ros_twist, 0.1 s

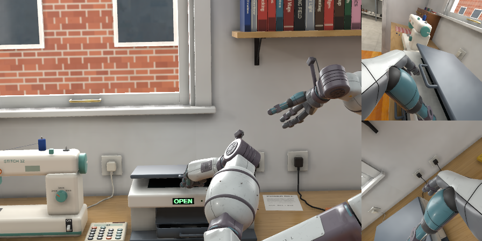R 744 -202 394, 78 42 -47, 25 -89 -37, 119, tips 21 -14 152, 30 130 154, 6 130 155. L 862 61 195, 52 -54 -66, -73 -69 0, 76, tips 21 9 153, 22 -120 156, 9 -55 93. Camera -418 1460 734, 69 -70 -17, -72 -70 -2

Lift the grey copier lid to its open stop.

right_twist: {linear: {x: -0.001, y: -0.003, z: 0.000}, angular: {x: 0.00, y: 0.00, z: 0.00}}
right_gripper: {position: 0.119}
right_thumb: {thumb_x: 0.000, thumb_y: 0.000, thumb_z: 0.000}
right_index: {index_x: 0.000, index_y: 0.000, index_z: 0.000}
right_middle: {middle_x: 0.000, middle_y: 0.000, middle_z: 0.000}
left_twist: {linear: {x: 0.007, y: -0.043, z: 0.137}, angular: {x: 0.00, y: 0.00, z: 0.00}}
left_gripper: {position: 0.076}
left_thumb: {thumb_x: 0.000, thumb_y: 0.000, thumb_z: 0.000}
left_index: {index_x: 0.000, index_y: 0.000, index_z: 0.000}
left_middle: {middle_x: 0.000, middle_y: 0.000, middle_z: 0.000}
